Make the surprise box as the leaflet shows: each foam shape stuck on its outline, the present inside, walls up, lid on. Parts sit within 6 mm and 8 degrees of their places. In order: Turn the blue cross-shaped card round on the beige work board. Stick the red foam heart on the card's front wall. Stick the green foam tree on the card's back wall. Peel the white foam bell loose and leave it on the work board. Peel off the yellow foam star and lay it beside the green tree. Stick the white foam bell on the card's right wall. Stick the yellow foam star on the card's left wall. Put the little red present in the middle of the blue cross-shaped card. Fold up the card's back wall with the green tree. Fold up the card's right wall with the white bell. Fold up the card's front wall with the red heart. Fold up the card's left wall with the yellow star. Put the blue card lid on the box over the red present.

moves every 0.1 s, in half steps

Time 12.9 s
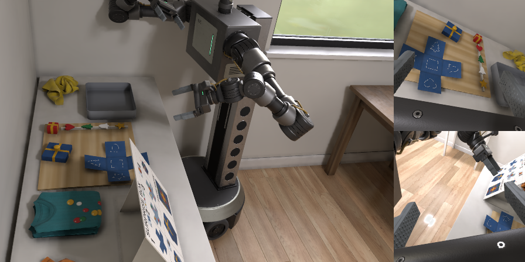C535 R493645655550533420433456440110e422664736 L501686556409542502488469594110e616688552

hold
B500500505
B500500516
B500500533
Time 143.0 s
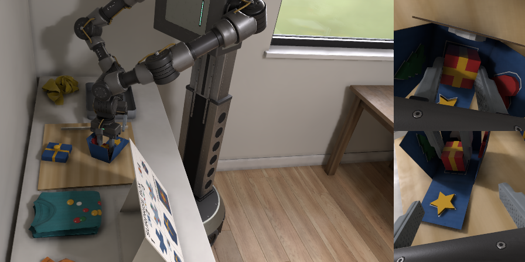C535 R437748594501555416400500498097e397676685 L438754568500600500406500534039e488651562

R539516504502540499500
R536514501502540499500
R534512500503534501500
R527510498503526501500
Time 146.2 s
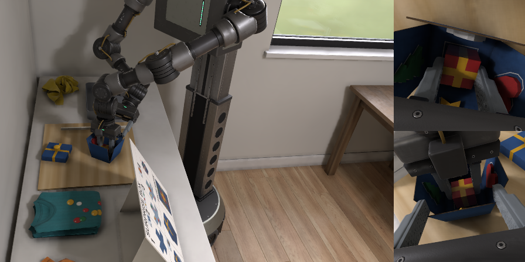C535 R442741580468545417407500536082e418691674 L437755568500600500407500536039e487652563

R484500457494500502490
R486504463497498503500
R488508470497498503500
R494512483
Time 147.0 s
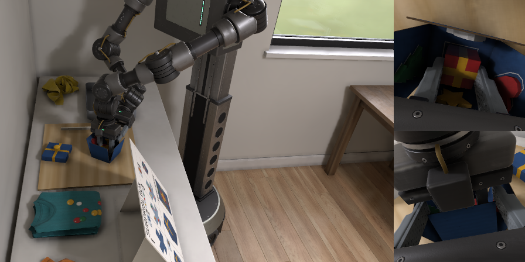C535 R439740570467539414407500536082e419690669 L437755568500600500407500536039e487652563

hold
hold
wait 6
R502510506
R502502506506500498508
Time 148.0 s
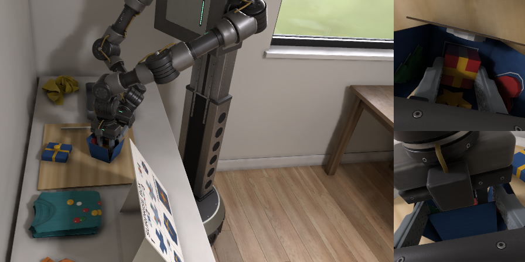C535 R439740571467539414407500536082e419690669 L437755568500600500407500536039e487652563

R501500504
R501500504
R504498511
R506496519500500500510 L502508499
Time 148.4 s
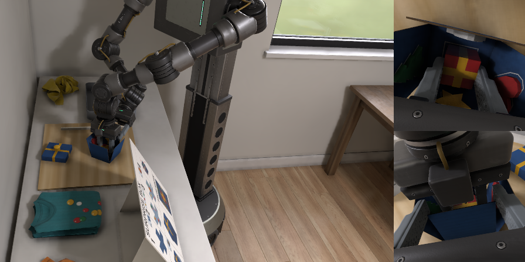C535 R439740572467541415407500536082e418690670 L437755568500600500407500536039e487652563

R505498515500500500508 L502504499
R505500509 L502500499
R506490511 L502498499
R509480520
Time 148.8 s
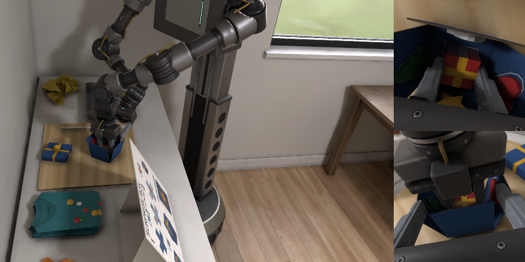C535 R441738575467541415407500536090e419691672 L437755568500600500407500536039e488652562

R512478532
R512480536
R508488525
R503496510
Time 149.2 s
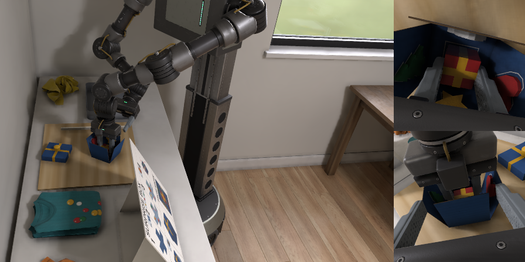C535 R443735581467541415407500536090e418691676 L438755568500600500407500536039e488652562

hold
hold
hold
R500518500504500499520e498498492 L500500500500500500513
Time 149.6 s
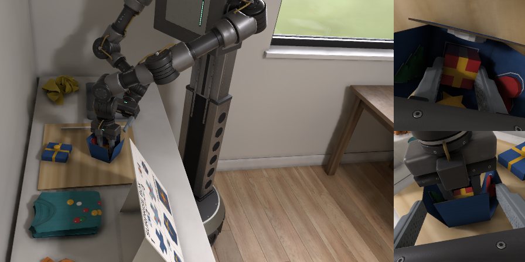C535 R443735581467541415407500536090e418691676 L438755568500600500407500536039e488652562

R500536500508500498500 L500496500
R500554500511500496500 L500478500
R500564500515500493500 L500452500e500464462
R500560500515500493500 L500426500e503448451
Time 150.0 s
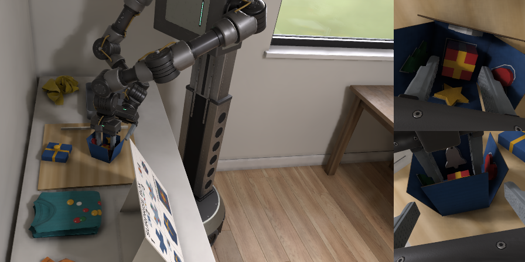C535 R442746581468549419407500536110e419691675 L437749568500600500407500536052e488648559

R500546500511500496500 L502412499500502500500e504440448
R501526502508498498500 L507420496494508502500
L513440494489518506500
L517462493483524507500
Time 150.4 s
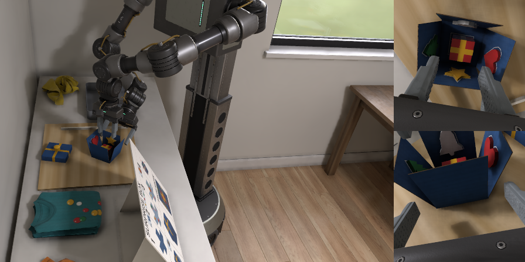C535 R442751581470553421407500536110e418691674 L439734567497600495410499543052e489638549

L518472490480528509500
L520476489480530511500
L520476489481532512500
L522480489482532514500
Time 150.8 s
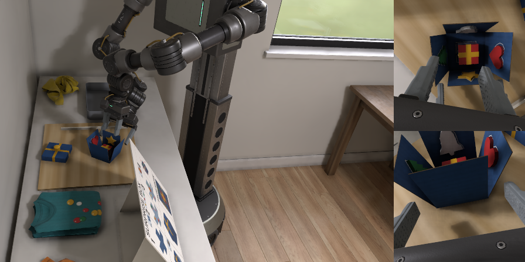C535 R442751581470553421407500536110e418691674 L443729565486597482421500562052e492633543

L520480489482530514500
L520480489484530516500
L518480492484530516500
L522480489487530517500
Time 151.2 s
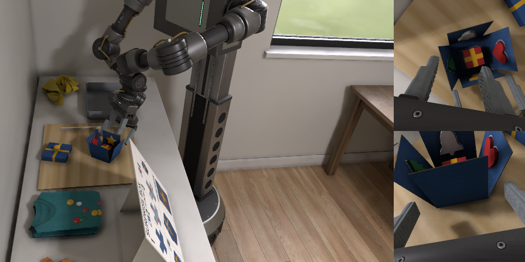C535 R442751581470553421407500536110e418691674 L447725563471592476436500577052e496629537

L520482491487530519500
L522482491487530519500
L521482493487530519500
L523484495490530520500
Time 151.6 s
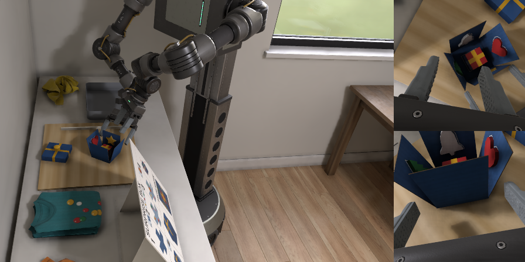C535 R442751581470553421407500536110e418691674 L451721561455586475452500588052e504628529

L522484497492530521500
L524484496492532521500
L526484496492532521500e610524444
L526486496495532523500e629544450
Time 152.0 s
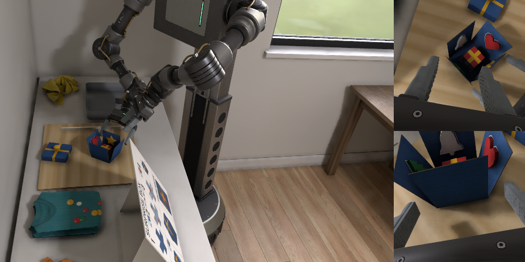C535 R442751581470553421407500536110e418691674 L456718561439577482472500596052e520629519

L525486494497530524500e636554460
L523484495498530526500e631554475
L523484495498532526500e626554487
L524486496498532526500e618546495
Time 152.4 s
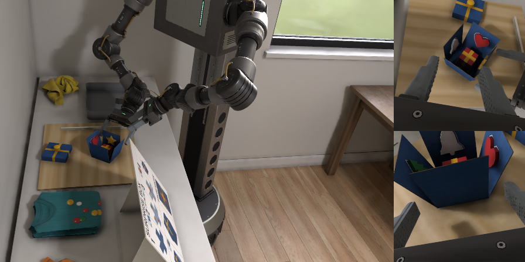C535 R442751581470553421407500536110e418691674 L462715560424565497496500600052e546639513

L524490496500532525500e608536501
L527494498502532527500e597528507
L528498497502530527500e582520507
L527508500503528522500e562518509
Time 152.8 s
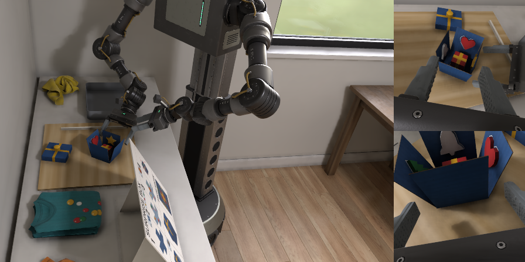C535 R442751581470553421407500536110e418691674 L467714559415550515517500598052e566645513

L521518501504524518500e536514507
L513516500504516511500
hold
hold
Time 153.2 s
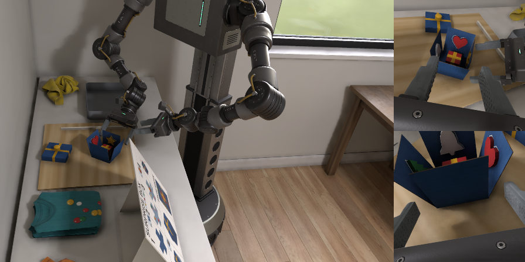C535 R442751581470553421407500536110e418691674 L470717559413544524527500596052e571647514

hold
hold
hold
R498510486
R493520473
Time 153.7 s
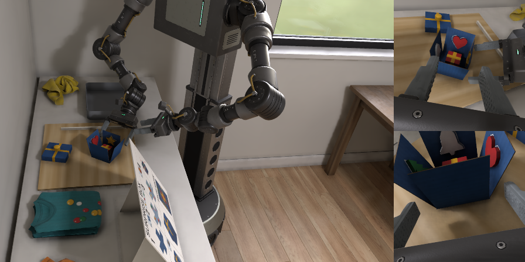C535 R442752579470553421407500536110e419691674 L470716559413544524526500596052e571647514

R488526462
R486524463 L500500500
R488520468
R491514480
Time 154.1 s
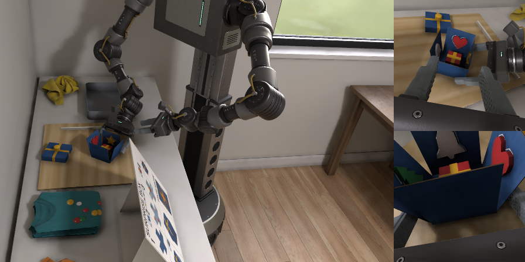C535 R439757572470553421407500536110e421691669 L470717559413544524526500596052e570647514

R497506490
hold
R498500501
R498500501500500500491
R500500500
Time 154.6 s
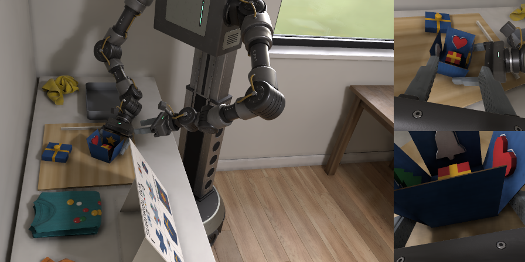C535 R439758572470553421407500536110e421691668 L470716559413544524526500596052e570647514

R502500499
hold
R500500500500500500491
hold
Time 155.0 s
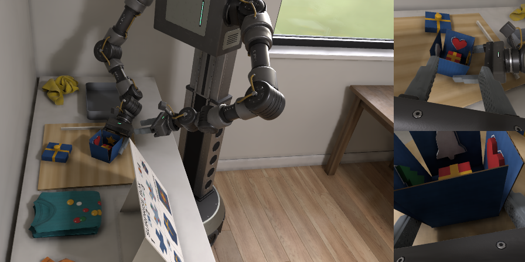C535 R439758572470553421407500536092e421691668 L470716559413544524526500596052e570647514

R500500500500500500495
hold
hold
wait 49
R500498500500500500513
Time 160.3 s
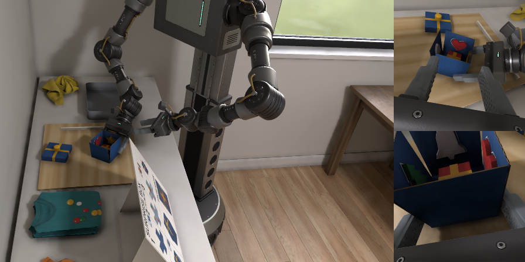C535 R439758572470553421407500536087e421691668 L470716559413544524526500596052e570647514

hold
hold
hold
R502496508
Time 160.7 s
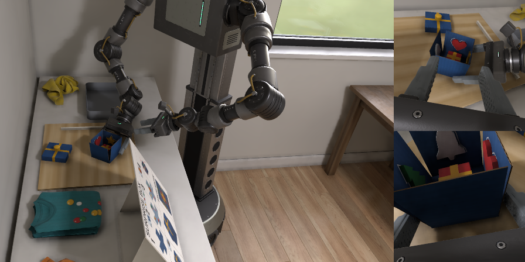C535 R439757572470553421407500536100e421691668 L470716559413544524526500596052e570647514

R506488519
R514478536
R520466550
R517456547
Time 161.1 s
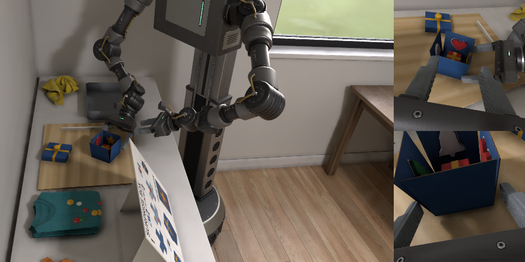C535 R442753578470553421407500536100e419691672 L470717559413544524526500596052e570647514

R507440529e479490513
R490426509500504500500e475484500
R475414495500510500500e477484493
R455416485502516499460e477484486
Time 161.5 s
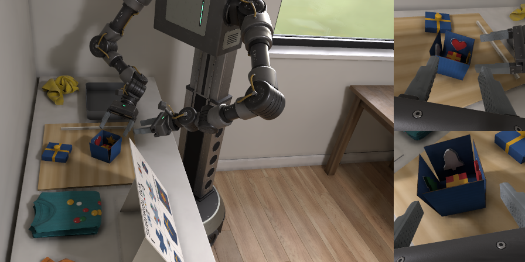C535 R441739581468553422408500538100e415688674 L470716559413544524526500596052e570647514

R436426477504518499460
R418446468504520499460
R407468460504522499460
R402488458504522499464
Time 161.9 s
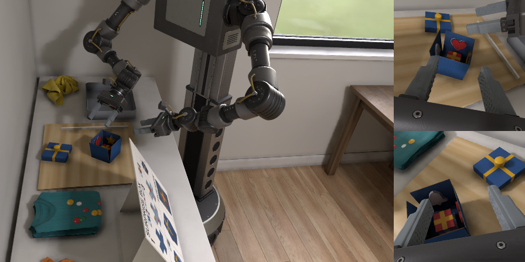C535 R425727575458556429414500551065e408683670 L470716559413544524526500596052e570647514

R402504456503520497500
R404516455501520497500
R407526459503520497500
R416534462503520497500
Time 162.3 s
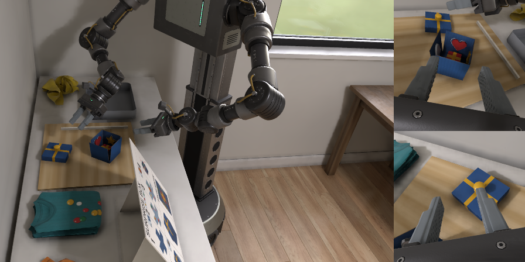C535 R407729567450557436421500562043e405681668 L470716559413544524526500596052e570647514

R425542463503518497500
R442548470501516497500
R458548480501512497500
R475540489
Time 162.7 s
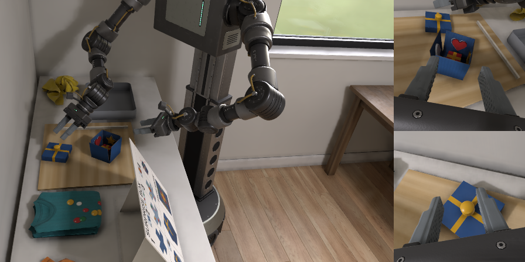C535 R392739560443560444430500572043e410683663 L470717559413544524526500596052e570647514

R491520497500502500500
hold
hold
R502500499
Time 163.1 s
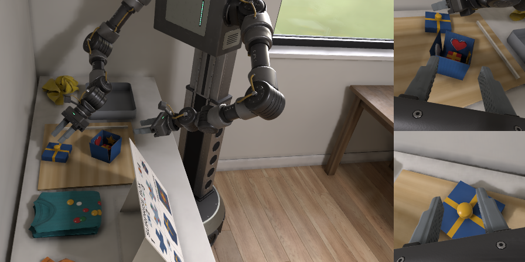C535 R391741560442560445431500572043e411683662 L470716559413544524526500596052e570647514

R499504498
R496518495
R491532492
R489542493
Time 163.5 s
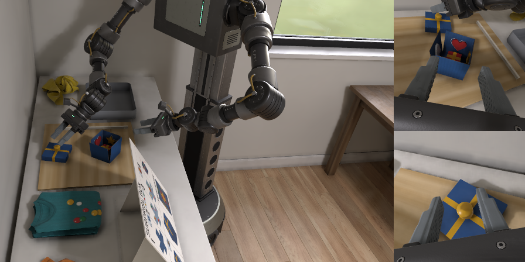C535 R390743559442560445431500572043e413684660 L470716559413544524526500596052e570647514

R492542494
R497534497
R500522500
R503512501
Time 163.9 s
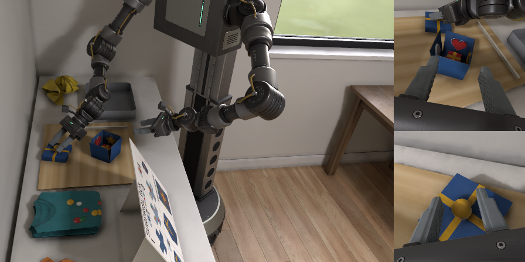C535 R389751558442560445431500572043e416685657 L470717559413544524526500596052e570647514

R501508502
hold
R500502500
hold
R500500500500500500473
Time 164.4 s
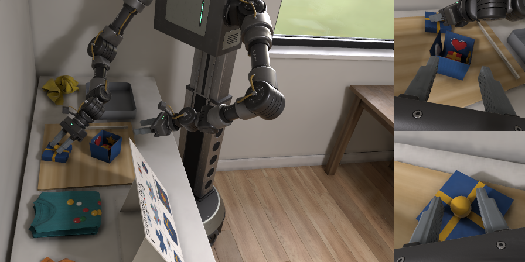C535 R389753558442560445431500572043e417685657 L470717559413544524526500596052e570647514

hold
hold
hold
hold
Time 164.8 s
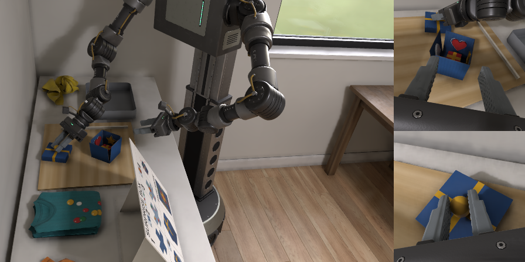C535 R389753558442560445431500572023e417685657 L470716559413544524526500596052e570647514

hold
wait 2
R500484500
R501466502
R506442500500496500500
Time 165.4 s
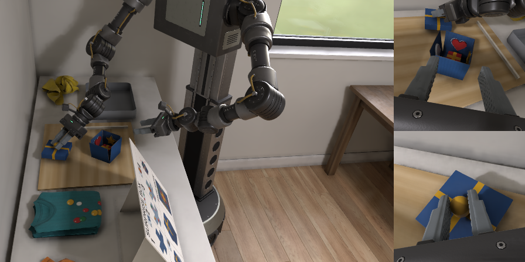C535 R389748558442560445431500572023e415685658 L470717559413544524526500596052e570647514

R515432501500488500500
R521432501500476500500
R530442501500468500500
R535448499500462500500e464482543
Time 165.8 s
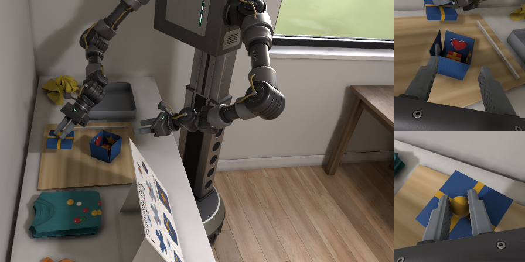C535 R393736558451560437421500562023e406681665 L470716559413544524526500596052e570647514

R542456501500462500500
R547460504500460500500
R550464505500460500500
R552466506499460498500
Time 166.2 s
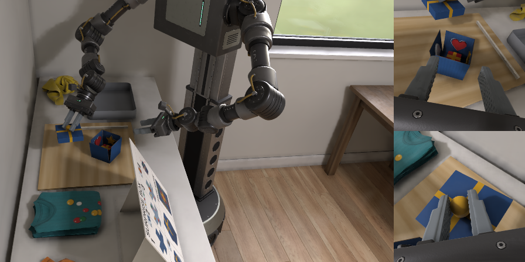C535 R404727559472560425406499535023e400677673 L470716559413544524526500596052e570647514

R557470507499462498500
R557474507500462500500
R557478509500462500500
R562480509500462500500
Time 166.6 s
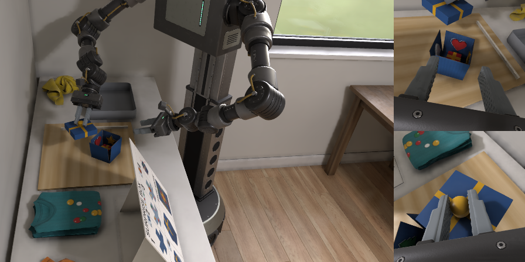C535 R414722560490560420401500512023e395672676 L470716559413544524526500596052e570647514

R562484509500462500500
R564486509500460500500
R563490511501460497500
R561498514501462497500
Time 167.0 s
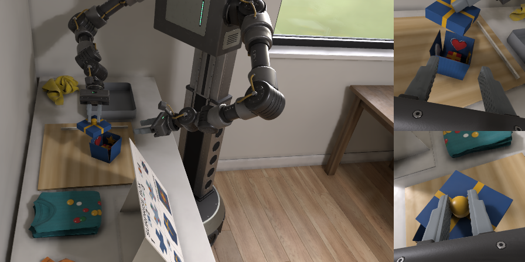C535 R428719563515560421402500481023e392669675 L470716559413544524526500596052e570647514

R561506514500464500500
R554518512500466500500
R543528509500472500500
R525522505500482500500
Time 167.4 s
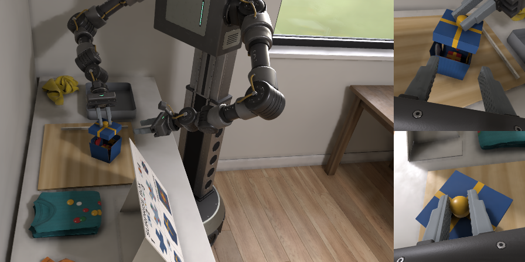C535 R439723565532560427408500460023e392668673 L470716559413544524526500596052e570647514

R509508501
hold
hold
hold
R505504488508500504500
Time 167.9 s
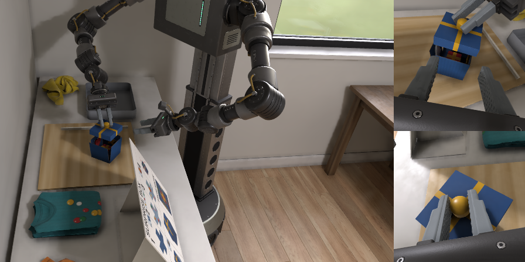C535 R439724565533560427409500459023e392668673 L470716559413544524526500596052e570647514

R507508477517500507500
R511510469521500508500
R511512469522502510500
R512510471522502510500
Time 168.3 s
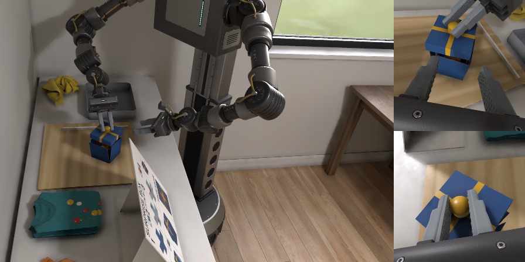C535 R441725560530569434409500459023e393666661 L470717559413544524526500596052e570647514

R508510474520500508500
R505518484512500505500
R501526496505500503500
R498522507498500501500
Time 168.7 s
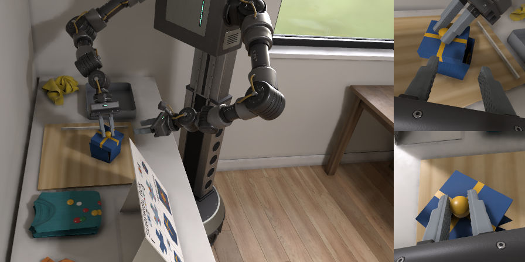C535 R442730556526577442409501460023e396664652 L470717559413544524526500596052e570647514

R496510514495500497500
R493502523490500495500
R492498528490500495500
R491498530491500497500
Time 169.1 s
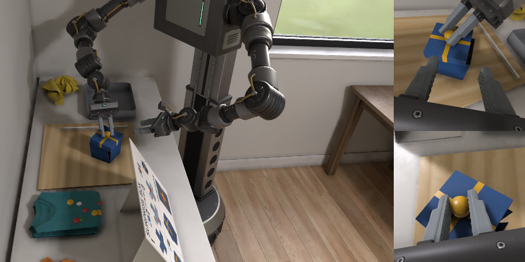C535 R441731559527574439408501460023e395666659 L470717559413544524526500596052e570647514

R492498528492500496500
R493498523
R493500517
R495500510497500499500
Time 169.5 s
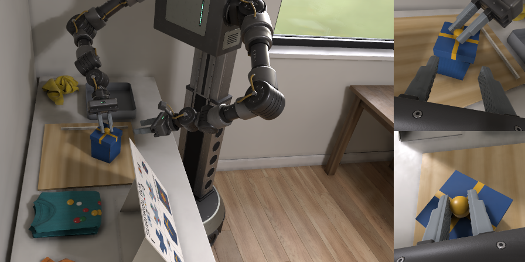C535 R439730565529571436409501460023e393667665 L470716559413544524526500596052e570647514

R496504508493500498500
R498510507483500493500
R497514509475500489500
R496514508480500492500
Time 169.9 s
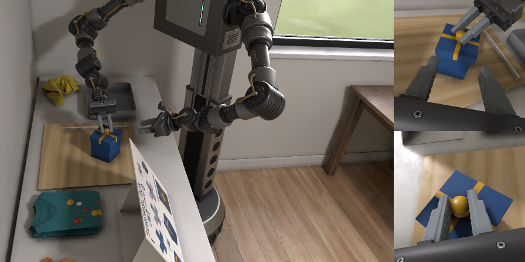C535 R439732566532563429409501459023e394670672 L470717559413544524526500596052e570647514

R498514501
R502512493
R504514492
R503512495
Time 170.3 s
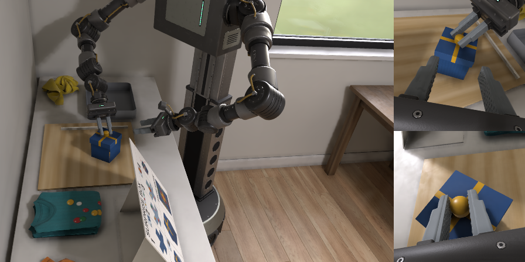C535 R439735566533560427409500459023e396673673 L470717559413544524526500596052e570647514

R502510499
R501506502
hold
hold
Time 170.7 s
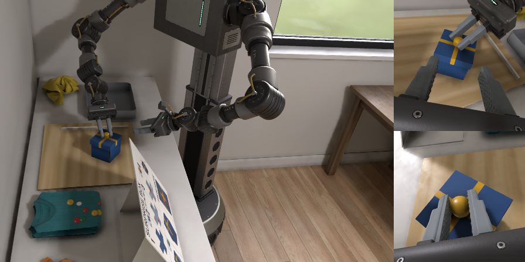C535 R439736566533560427409500459023e396673672 L470716559413544524526500596052e570647514

hold
R501502502500500500520
hold
hold
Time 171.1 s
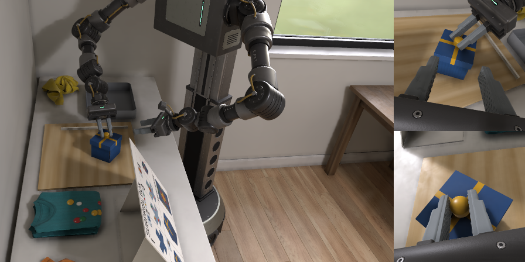C535 R439736566533560427409500459023e396673673 L470716559413544524526500596052e570647514

hold
hold
hold
R498492501
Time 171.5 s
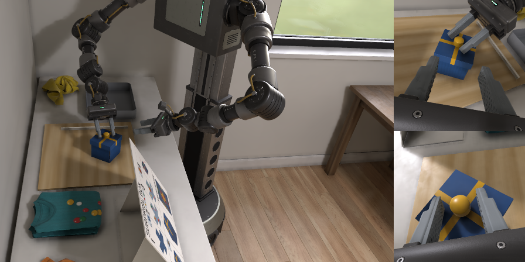C535 R439737566533560427409500459043e396673673 L470717559413544524526500596052e570647514

R496482506
R492468515
R490458526
R484452537
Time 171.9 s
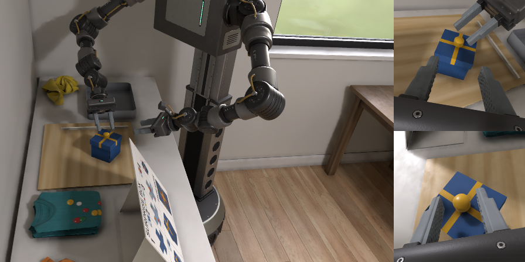C535 R438731569533560427409500459043e393670676 L470717559413544524526500596052e570647514

R479450545
R477452547
R476452550
R478452549
